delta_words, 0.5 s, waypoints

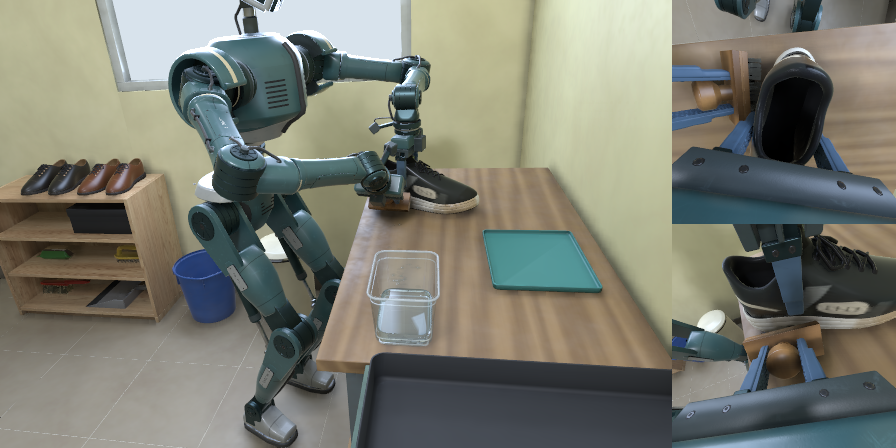R 99 470 1161, 25 63 73, 94 3 -34, 37. L 159 442 1231, 1 100 2, 48 -2 88, 70. Base. Camera 517, -3 42 91, 100 7 0

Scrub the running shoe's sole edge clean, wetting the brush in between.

R left 28 up 1 away 18 tipaway 1 ccw 1 close 37 L left 2 down 1 near 2 tipnear 1 cw 1 close 9 B500500500
